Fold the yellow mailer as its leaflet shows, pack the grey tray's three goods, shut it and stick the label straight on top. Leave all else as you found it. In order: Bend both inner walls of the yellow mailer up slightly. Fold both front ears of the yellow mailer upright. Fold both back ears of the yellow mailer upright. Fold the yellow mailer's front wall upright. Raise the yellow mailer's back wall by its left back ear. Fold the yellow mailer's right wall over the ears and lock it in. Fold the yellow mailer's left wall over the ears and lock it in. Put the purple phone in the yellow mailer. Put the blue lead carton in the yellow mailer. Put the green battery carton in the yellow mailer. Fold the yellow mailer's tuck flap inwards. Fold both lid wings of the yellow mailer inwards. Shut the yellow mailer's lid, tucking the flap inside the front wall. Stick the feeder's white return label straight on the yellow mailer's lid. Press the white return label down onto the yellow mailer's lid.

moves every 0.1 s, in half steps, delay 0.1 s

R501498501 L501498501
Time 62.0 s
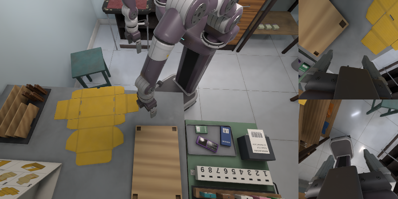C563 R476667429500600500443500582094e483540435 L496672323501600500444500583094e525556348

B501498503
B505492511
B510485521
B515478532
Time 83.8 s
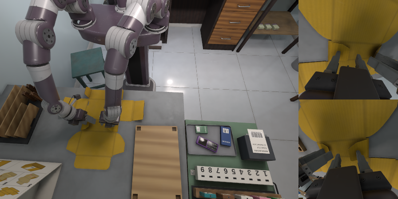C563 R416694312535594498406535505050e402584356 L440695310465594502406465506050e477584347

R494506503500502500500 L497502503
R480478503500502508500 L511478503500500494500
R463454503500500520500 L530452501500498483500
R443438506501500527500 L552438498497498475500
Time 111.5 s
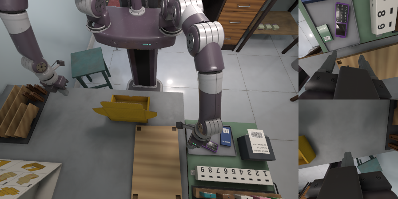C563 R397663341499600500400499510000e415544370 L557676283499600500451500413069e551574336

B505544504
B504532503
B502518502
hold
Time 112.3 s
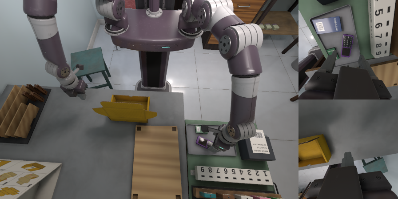C563 R414664337500600500400500509000e430544366 L575676281500600500452500413069e566574334

hold
hold
hold
L497520506500498500492
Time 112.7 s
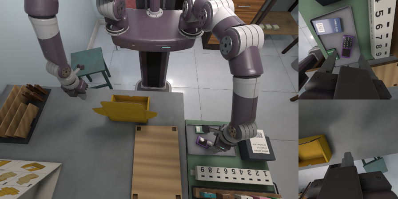C563 R415663336499600500400499509000e431544366 L576676281500600500452500412069e566574334

L496544507
L496554507500498500500
L496554507499498499500
L497556506
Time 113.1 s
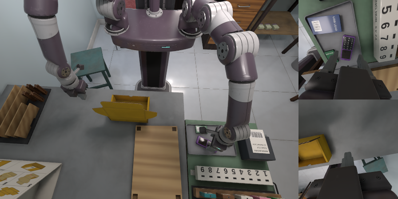C563 R415663336500600500400500509000e430544366 L575685282500600501453500412061e566582332

L499556504
L500540503
L501524501
L501510501
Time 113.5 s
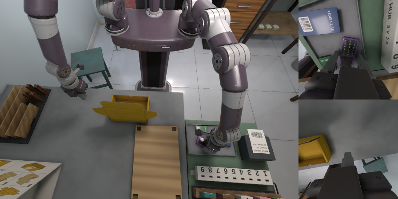C563 R415663336500600500400500509000e430544366 L574696282500600500453500412061e566590331

hold
hold
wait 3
L501496501
hold
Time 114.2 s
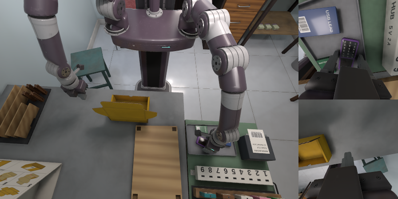C563 R415663336500600500400500509000e430544366 L575697282500600500453500412061e566590331

hold
L500498503
hold
L500498503500500500477
hold
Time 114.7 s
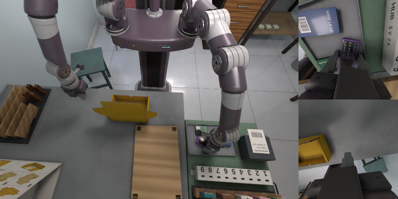C563 R415663336500600500400500509000e430544366 L575697282500600500453500412048e566590331

hold
hold
L500470503
L497418506
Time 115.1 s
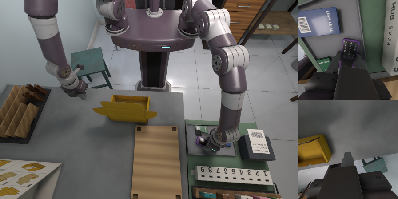C563 R415663336500600500400500509000e430544366 L575695282500600500453500412046e566588331

L477396523500514500500
L446412554500540500500
L422440575503560500500
L413464585503568500500
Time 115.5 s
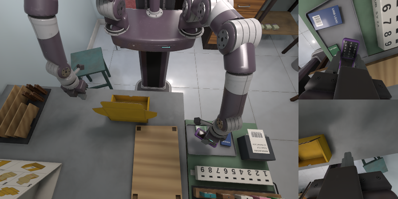C563 R415663337500600500400500509000e430544366 L565677292500600499432499427046e560565336

L408480589503572500500
L410488591503572500500
L407490591503570500500
L407488588503570500500
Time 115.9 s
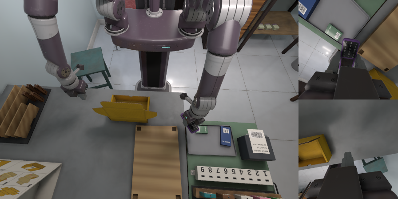C563 R415663336500600500400500509000e430544366 L545674310501600499404500472046e547554343

L403490587501562501500
L397492578501546501500
L390494563501528501500
L383496547
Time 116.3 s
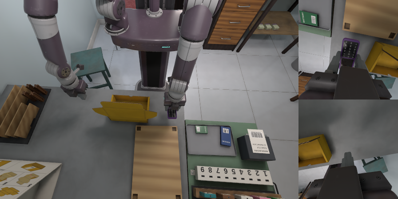C563 R415663337500600500400500509000e431544366 L522672326501600499400501507046e530549350

L378498531
L376502517
L376512509
L384524503
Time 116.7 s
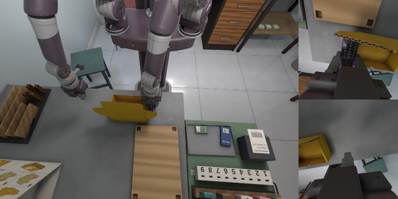C563 R414663337500600500400500509000e431544366 L495673330501600499400502508046e513553356

L415524503
L462510504
hold
L501498501
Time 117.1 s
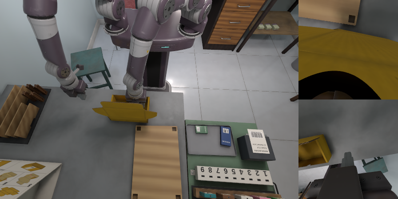C563 R414663336500600500400500509000e431544366 L484677330500600499400500508046e507558357

L501498501501500501500
L501498501
hold
hold
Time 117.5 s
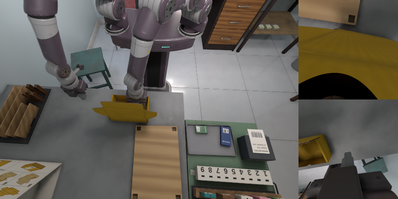C563 R414663336500600500400500509000e431544366 L484677330500600500400500508046e507558357

hold
hold
L504498501
hold
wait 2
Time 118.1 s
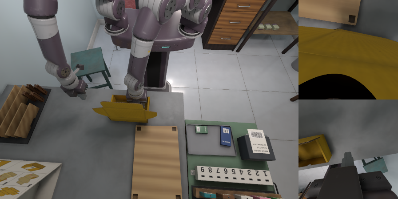C563 R414663337500600500400500509000e431544366 L484677330500600500400500508046e507558357

L501528501
L501558501
L501572501
L501574501
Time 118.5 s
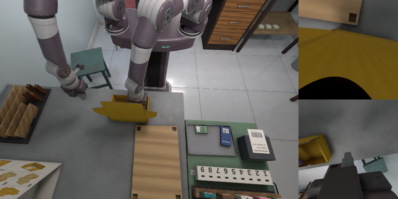C563 R414663336500600500400500509000e431544366 L484687330500600501400500508046e505567354

L501556501
L501534501
L503518503
L503508503
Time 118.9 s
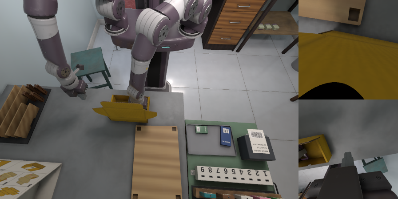C563 R414663337500600500400500509000e431544366 L484697330500600500400500508046e503575352

L501502501
hold
hold
L501500501500500500510
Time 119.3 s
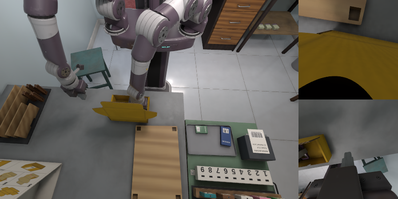C563 R415663337500600500400500509000e431544366 L484697330500600500400500508046e503575352

L501500501500500500508
hold
hold
L501482501
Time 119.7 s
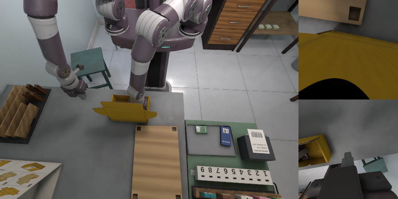C563 R414663336500600500400500509000e431544366 L484697330500600500400500508054e503576352

L501456501
L503428503
L503404503
L531412503500500500518
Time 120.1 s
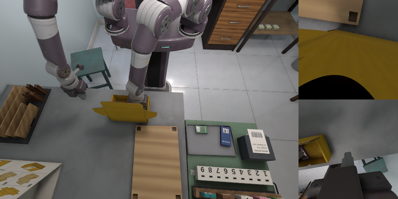C563 R414663337500600500400500509000e431544366 L484683330500600500400500508054e506563355

L585446503
L622472500
L634480498501502499500
Re501500501 L633482494500502497500e576470474
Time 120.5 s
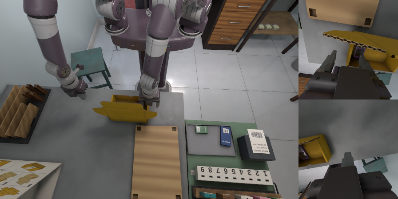C563 R415663336500600500400500509000e431544366 L507674330499600500400499508072e520552353

L633484485500504497500
L630490474499506499500
L627494463497506497500
L626496456497504497500
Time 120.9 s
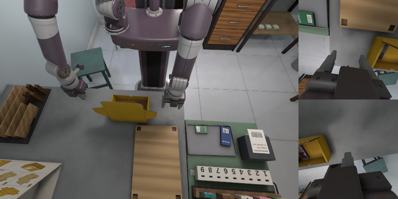C563 R415663337500600500400500509000e431545366 L534672324499600499401499512072e540548348

L623500450500504497500
L621500446500506497500
L623500442497506497500
L620500442497506497500
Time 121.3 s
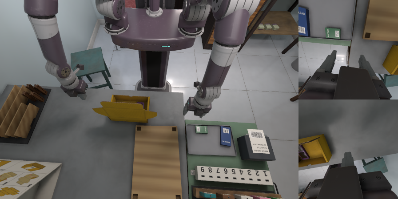C563 R415663336500600500400500509000e431544366 L560672312499600499401499516072e558551344

L620500442497504497500
L621502443497504497500
L621504443499506499500
L614512445499506499500
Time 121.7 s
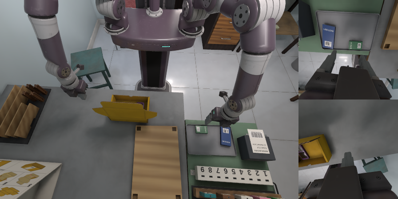C563 R415663337500600500400500509000e431544366 L586673299498600498402499520072e574560342

L603528450497504497500
L576530466
L537516486
hold
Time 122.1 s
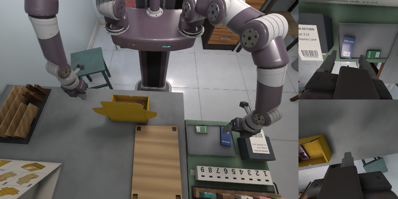C563 R415663336499600500400499509000e431544366 L602678292498600498402499522072e582572340

hold
hold
hold
hold
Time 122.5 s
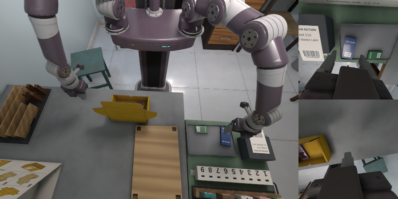C563 R415663337500600500400500509000e431544366 L602678292499600497402500522072e582572340

L497500500
hold
hold
hold
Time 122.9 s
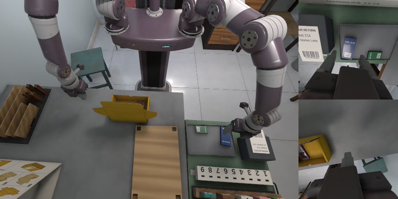C563 R415663336500600500400500509000e431544366 L602678291499600497402500522072e582572339

L494534506500500500490
L492568509
L494576506
L499562501
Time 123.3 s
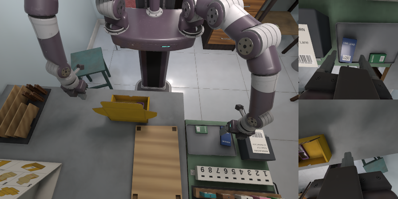C563 R415663336500600500400500509000e431544366 L601690292499600498402500522072e582581338

L499542501
L499524501
L499508501
hold
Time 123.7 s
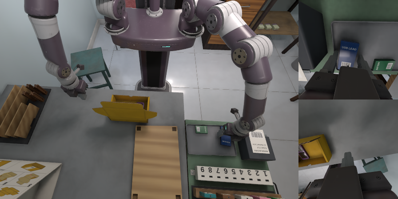C563 R415663337500600500400500509000e431544366 L601696292500600497402500522062e583587337

hold
hold
L500500503
hold
hold
L500498503
L500496503500500500477
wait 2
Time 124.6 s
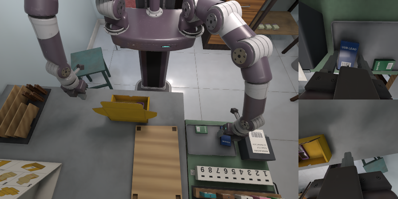C563 R415663336500600500400500509000e431544366 L601696292500600497402500522049e583586337

hold
L499488501
L494444503
L486402509
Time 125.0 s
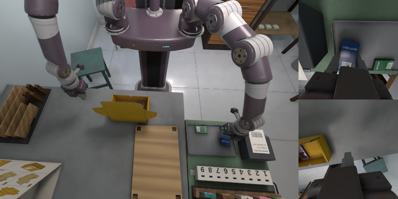C563 R415663336499600500400499509000e431544366 L600694292500600497402500522048e582581338

L453402527501498501500
L417428544501496501500
L395458554501496501500
L387478557501494501500
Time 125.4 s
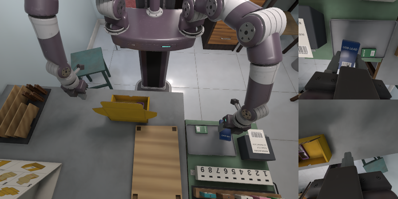C563 R415663337500600500400500509000e431544366 L588676298500600496402501520048e573561341

L386490558503494503500
L387492560503494503500
L386492561501494501500
L386494561501494501500
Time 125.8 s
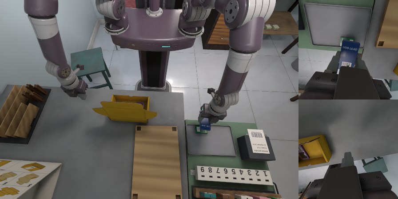C563 R415663336500600500400500509000e431544366 L563673310500600496401501515048e557552344

L384494560501494501500
L384492557500494503500
L383494553500494503500
L380494547503494503500
